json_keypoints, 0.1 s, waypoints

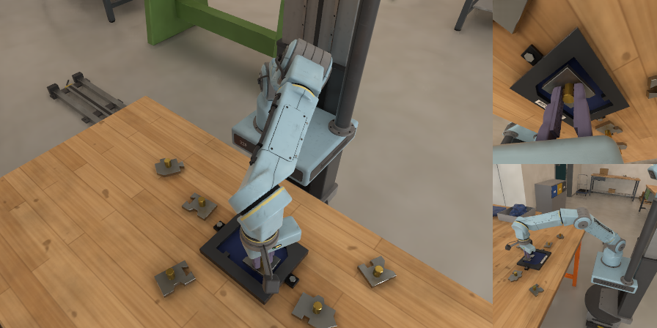R 594 354 57, -1 0 -100, 90 -43 -1, 15. Base. Camera 886 582 714, -52 -46 -72, -65 76 -1
{"arm": {"points": [594.8, 353.7, 177.4, 578.1, 361.6, 57.5, 609.5, 346.5, 57.2]}, "base": [0.0, 0.0, 0.000]}

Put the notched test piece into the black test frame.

{"arm": {"points": [598.3, 352.2, 173.9, 588.7, 357.4, 54.0, 606.4, 347.9, 53.8]}, "base": [0.0, -0.4, 0.000]}
